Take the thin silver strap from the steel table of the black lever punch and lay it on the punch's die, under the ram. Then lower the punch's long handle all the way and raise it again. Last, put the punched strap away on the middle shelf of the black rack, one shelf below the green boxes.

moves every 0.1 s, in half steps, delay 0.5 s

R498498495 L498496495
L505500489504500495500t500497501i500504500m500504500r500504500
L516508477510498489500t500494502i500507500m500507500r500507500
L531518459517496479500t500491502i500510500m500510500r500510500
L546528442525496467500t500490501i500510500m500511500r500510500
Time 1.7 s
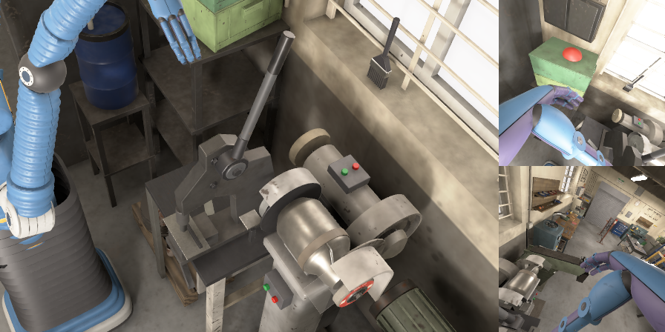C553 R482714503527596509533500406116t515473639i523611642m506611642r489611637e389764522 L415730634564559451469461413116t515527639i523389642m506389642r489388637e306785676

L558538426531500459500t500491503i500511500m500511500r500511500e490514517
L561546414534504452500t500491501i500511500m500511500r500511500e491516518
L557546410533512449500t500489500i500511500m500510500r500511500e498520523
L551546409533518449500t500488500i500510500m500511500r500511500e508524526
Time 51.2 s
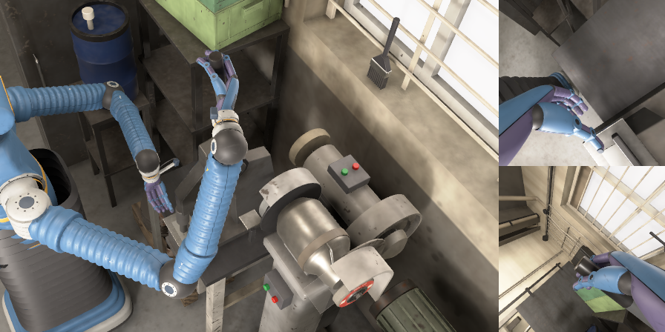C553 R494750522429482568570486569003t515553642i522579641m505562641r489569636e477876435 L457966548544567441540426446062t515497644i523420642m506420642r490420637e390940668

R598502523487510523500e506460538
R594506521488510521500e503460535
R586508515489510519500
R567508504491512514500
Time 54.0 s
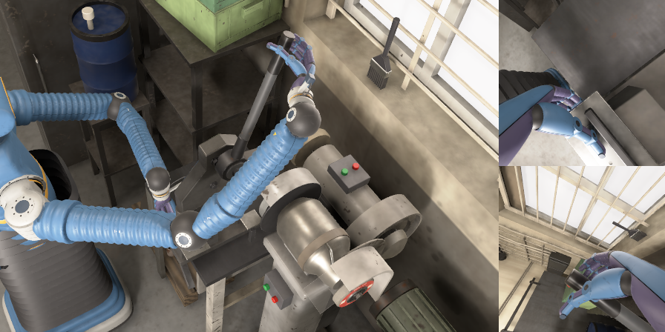C553 R543752541440473576571526565080t516501643i523602642m507590640r490594637e482856461 L466973533543567439539425446068t515503642i523420642m506420642r490420637e397941656

R505530444i500497500m500497500r500497500 L476502535t501486502
R490540438i500497500r500497500 L482500529502500501500t501485502
R480546435501500498500i500497500 L488490516t501485502
R477546438i500497500r500497500 L494480508
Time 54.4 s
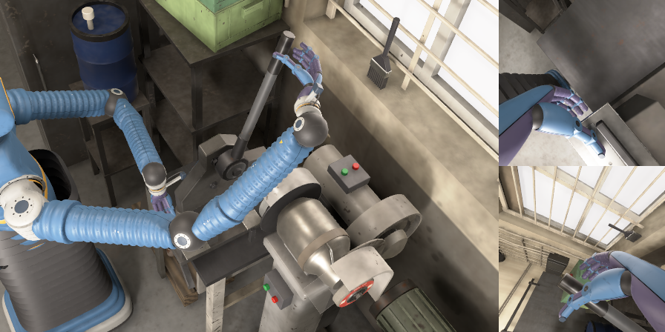C553 R549755534441473576571527565080t515500643i523603642m506586642r490593637e482855459 L462973540543567439539425446068t514503642i523420642m506420642r490420637e392942663

R481536453i500497500 L496474505t501488501e507494495
R483520470501498498500i500497500r500497500 L496472503t500493501
R487508489r500497500 L495478502t500498500
R492500498499500497500i500497500r500497500 Lt499507499
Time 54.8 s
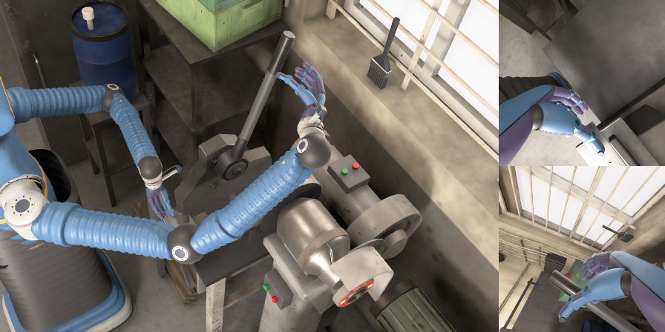C553 R548764521441473576571527565077t515499643i523600642m506583642r490590637e481864449 L459972545543566439538425446062t515498643i523420642m506420642r490420637e389941668

Rr500497500 Lt499510499
R495494502i500497500 Lt500509499
Ri500497500
Ri500497500
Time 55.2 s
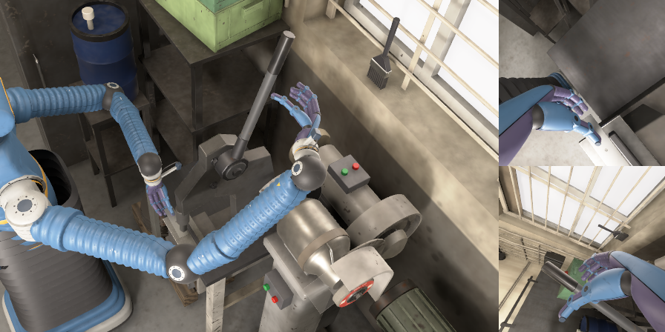C553 R546770514441472576571526565075t515500643i523596642m506583642r490586637e479871442 L459968545543567439539426445051t515486644i523420642m506420642r490420637e390939668

R496496500i500497500 Lt500501500
Ri500497500 L499498502
Ri500497500
R497496501
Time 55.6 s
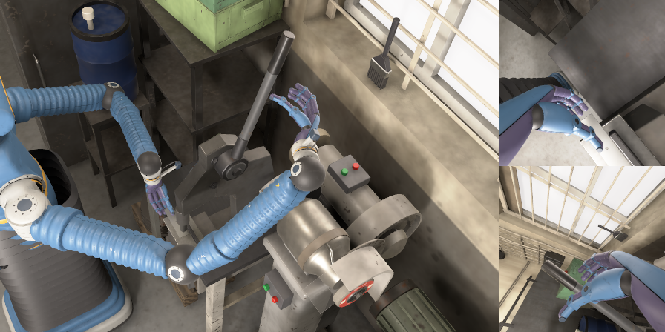C553 R546770514441473576571526565073t515500643i523593642m506583642r490584637e479870441 L458968545543567439539426445061t515496643i523420642m506420642r490420637e390939668

R497496501i500498500
Ri500497500 L497496501
Ri500497500
Ri500497500 L496496503496500498500t500497500i500504500m500504500r500503500
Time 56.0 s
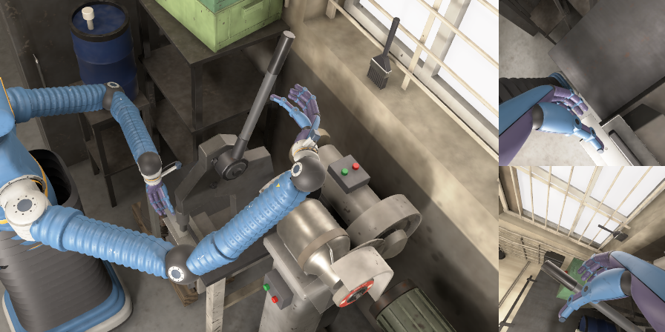C553 R546770514441473576571526565071t515500643i523589642m506583642r490584637e479870441 L459968546543567440539426445062t515497643i523420642m506420642r490420637e390939668

Ri500497500 L496496503494502495500t500495501i500505500m500505500r500505500
L496498505492504494500i500505500m500505500r500505500
L497498505490504493500t500495501i500506500m500505500r500505500
L497498505488504492500i500506500m500505500r500505500
L496496503486504491500t500497500i500506500m500505500r500505500
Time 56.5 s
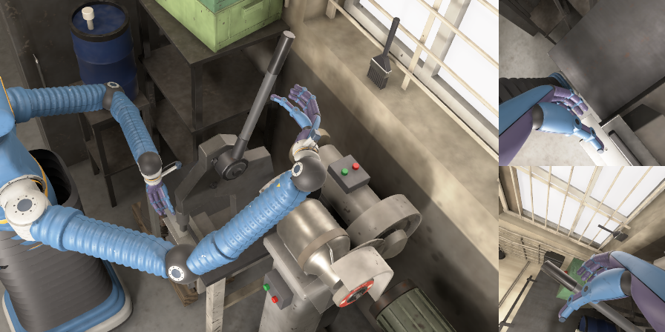C553 R546770513441473576571526565069t515500643i523585642m506583642r490584637e479870442 L459968546543567439539426445062t515497643i523420642m506420642r490420637e389940668

L496496503486504491500t500497500i500506500m500505500r500505500
L496498505488504492500t500497500i500506500m500505500r500505500
L497498505488504492500t500496500i500506500m500505500r500505500
L498498504488504492500t499496500i500506500m500505500r500505500
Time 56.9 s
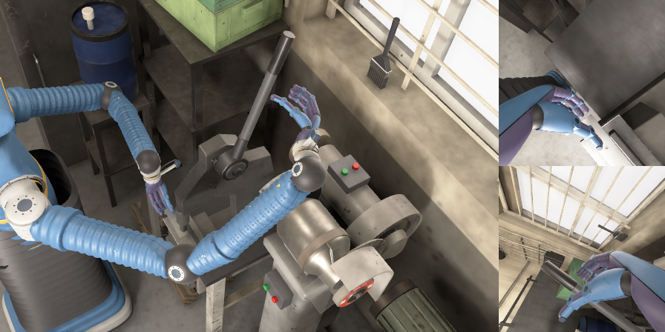C553 R546770514441473576571526565068t515500643i523583642m506583642r490584637e479870442 L459968546544561434534421450049t515491644i523428642m506427642r490426637e385942672

L496498505488504492500t499496500i500506500m500505500r500505500
L496498505488504492500t500495500i500506500m500505500r500505500
L496498505488504492500t500495500i500506500m500505500r500505500
L496498503488504492500t500495500i500506500m500505500r500505500
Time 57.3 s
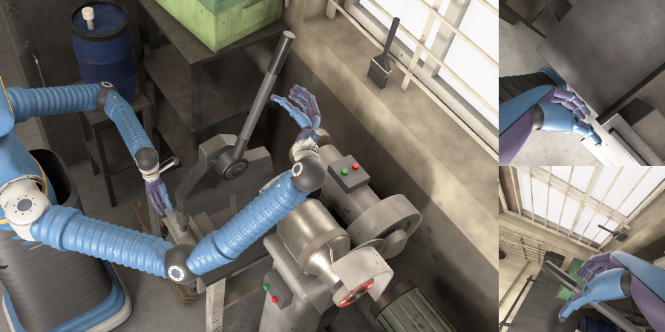C553 R546770513441473576571526565068t515500643i523583642m506583642r490584637e479870442 L458967546545552428528415456038t515488644i523436642m506434642r490433637e380946675

L498496504488504492500t500495500i500506500m500505500r500505500
L498496504488504492500t500495500i500506500m500505500r500505500
L496498503491502496500t500495500i500506500m500505500r500505500
Lt500495500i500506500m500505500r500505500
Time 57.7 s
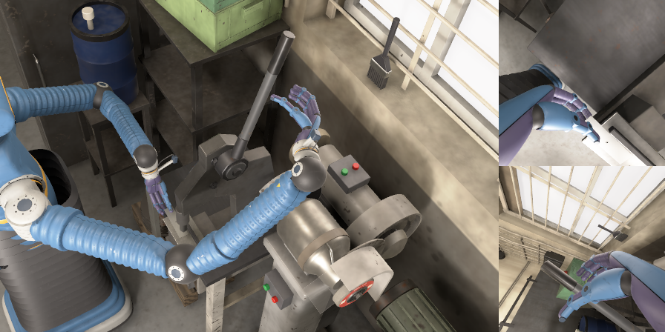C553 R546770514441473576571526565068t515500643i523583642m506583642r490584637e479870442 L458967547546544423522410462026t515482644i523443643m506440642r490439637e374950677

Lt500495500m500505500r500505500
Lt500496499i500502499m500505500r500505500
Lt500496499m500505500r500505500
Lt500496500
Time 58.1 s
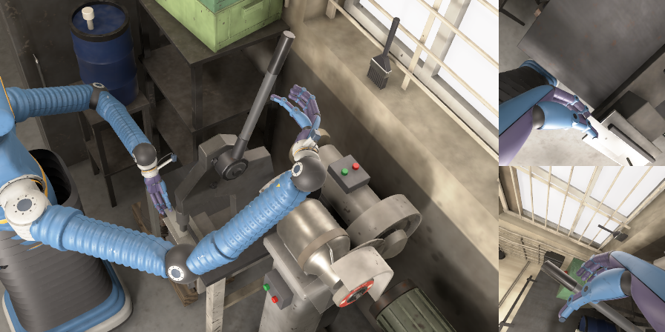C553 R546770513441473576571526565068t515500643i523583642m506583642r490584637e479870442 L458967547546535418517406469013t515476644i523450643m506446642r490445638e369953679

Lt500498500i499504499m500501499r500504500
Lt500493500i498507497m500502498r500504500
Lt501487499i497509496m499503497
hold
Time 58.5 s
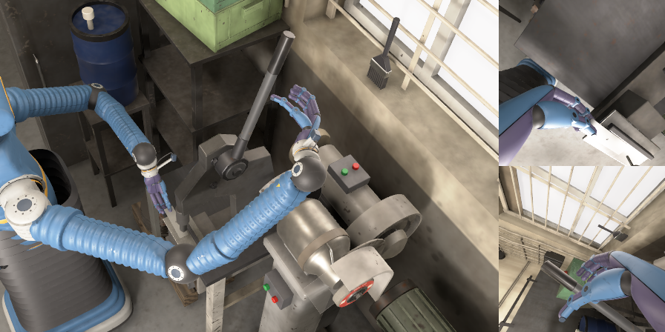C553 R546770513441473576571526565068t515500643i523583642m506583642r490584637e479870442 L458967547546534418517406470002t515471644i524455643m506453642r490452638e369954679

Lt501486499i498509496m500505498
L496496503m500505498
L493488510
L485480522
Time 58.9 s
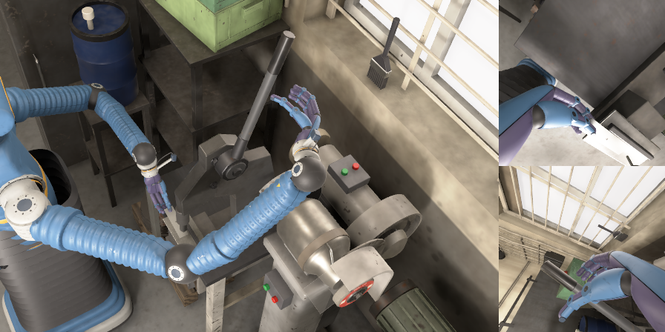C553 R546770514441473576571526565068t515500643i523583642m506583642r490584637e479870442 L458967547546534418517406470000t515469644i523456642m506453642r490457638e369954679

L474482541
L462488560
L455494574
L451496579500496500500
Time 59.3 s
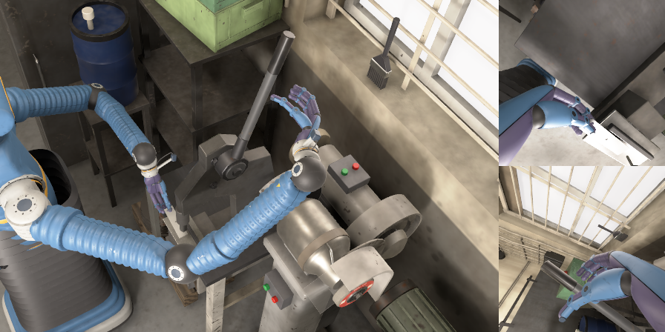C553 R546770513441473576571526565068t515500643i523583642m506583642r490584637e479870442 L458966547546534418517406470000t514468644i524456642m506453642r490457638e369953680

L449500582500490500500
R496496500 L448502584500482500500
L448506586500474500500
L446510585500468500500
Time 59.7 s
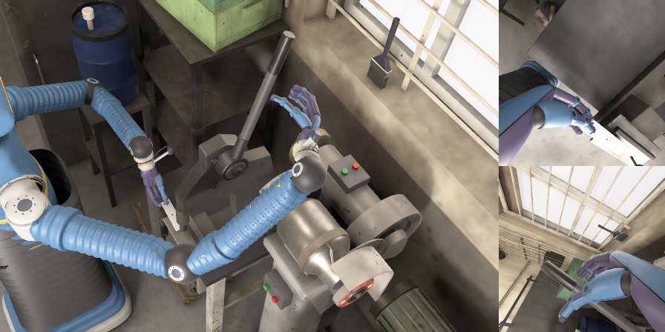C553 R546770513441473576571526565068t515500643i523583642m506583642r490584637e479870442 L453964557546534418517406470000t514468644i524456642m506453642r490458638e359951689

L446512585500464500500
L448512584500462500500
L451514583500462500500
L453514584500462500500e408490525
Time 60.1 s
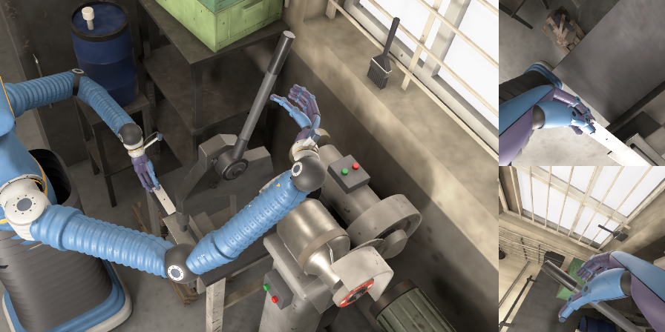C553 R546770514441473576571526565068t515500643i523583642m506583642r490584637e479870442 L443965575554534423520406472000t514468644i524456642m506453642r490458638e340950700

L456514586500462500500
L460516587500462500500
L467520591499462502500t502487499
L474520592500462500500
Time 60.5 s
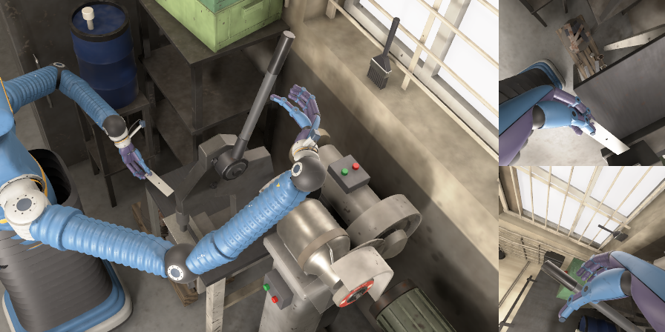C553 R546770514441473576571526565068t515500643i523583642m506583642r490584637e479870442 L433968593572535439526406478000t514468644i524456642m506453642r490458638e319950707

L481522595502462501500
L488526599502462501500e447482508
L497528598500464500500
L501530598500464500500
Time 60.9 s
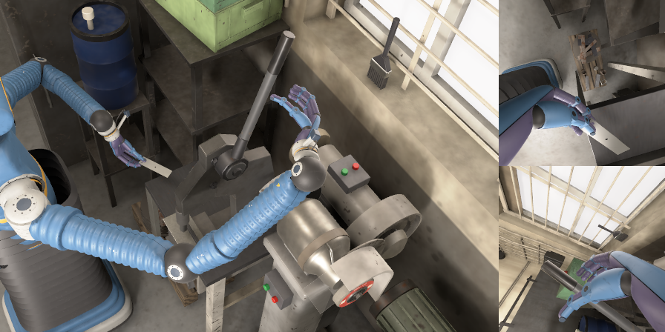C553 R546770514441473576571526565068t515500643i523583642m506583642r490584637e479870442 L425971613585535461532406486000t514468644i524456642m506453642r490458638e299947711

L508532599500464500500
L513532597500466500500
L517532597500468500500
L519532598501468498500
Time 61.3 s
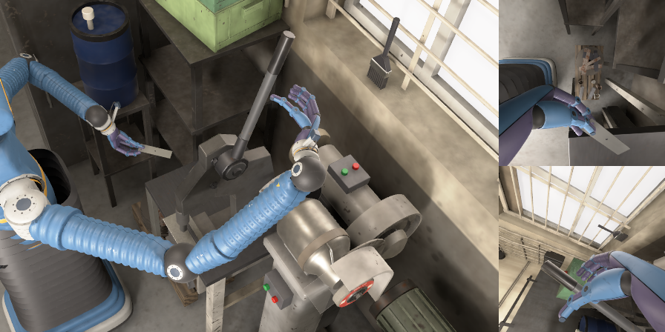C553 R546770513441473576571526565068t515500643i523583642m506583642r490584637e479870442 L423977634592536486535407494000t515468644i524456642m506453642r490458638e287943712

L519530594501468498500e504506497
L515528583500472500500
L512520563500478500500
L508514544500486500500
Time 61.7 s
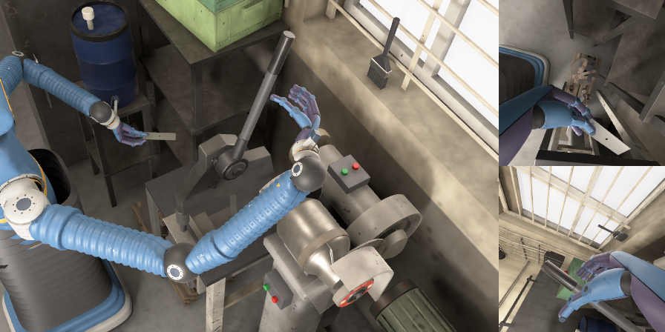C553 R546770514441473576571526565068t515500643i523583642m506583642r490584637e479870442 L425984656593536508536407504000t515468644i524456642m506453642r490458638e282943712

L503506521500492500500
hold
hold
hold
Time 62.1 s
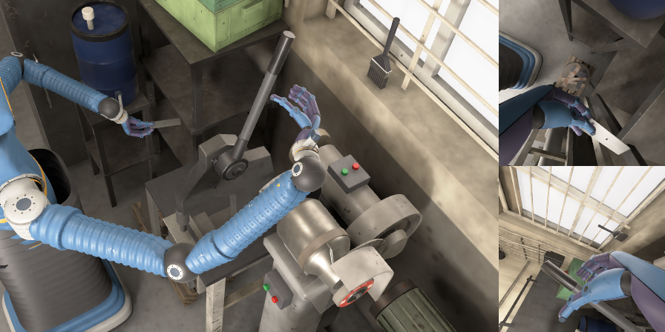C553 R546770514441473576571526565068t515500643i523583642m506583642r490584637e479870442 L429991675589536527534407511000t515468644i524456642m506453642r490458638e282944711

L510500507
L525504517
L541508526
L550510531
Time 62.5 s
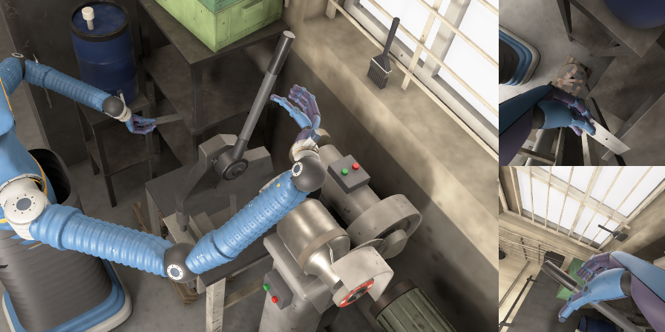C553 R546770513441473576571526565068t515500643i523583642m506583642r490584637e479870442 L430993679588536532534407513000t515468644i524456642m506453642r490458638e282945711

L557512534
L557512534503500499500e549514495
L546512529t503487499i496509496m500506497e542510496
L535510524
